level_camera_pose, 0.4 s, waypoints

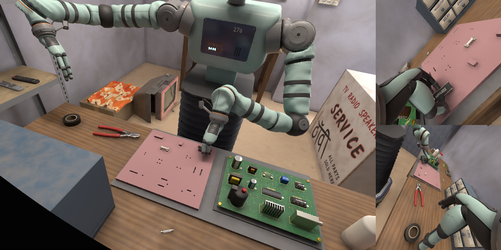R -401 324 649, 0 100 1, 66 0 -75, 81, tips 13 -10 103, 18 89 104, 3 90 105. L 118 500 485, 0 100 0, 31 0 95, 5, tips 15 -25 91, 16 -48 92, 6 -37 58. Camera 525, 7 62 78, 99 -11 0
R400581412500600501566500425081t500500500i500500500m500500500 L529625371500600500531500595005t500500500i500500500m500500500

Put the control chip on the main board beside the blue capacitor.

R400581412500600500565500424081 L534615369500600500533500595000t500498499i500504498m500500497
